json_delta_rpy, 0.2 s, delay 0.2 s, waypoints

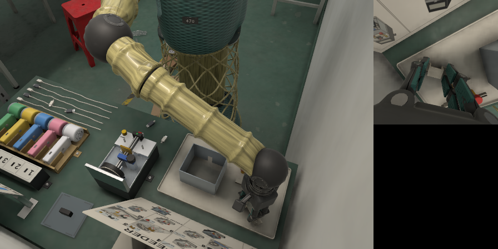R 829 271 42, 0 0 -100, -85 -52 0, 42. Base. Camera 1140 167 815, -59 -13 -79, -17 98 -4

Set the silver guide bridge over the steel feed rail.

{"arm": {"position": {"x": 0.4, "y": 0.4, "z": 0.7}, "rotation": {"roll": 0.0, "pitch": -0.1, "yaw": 0.0}, "grip": 0.20}, "base": {"forward": -0.2, "left": 0.0, "turn_left": 0.0}}
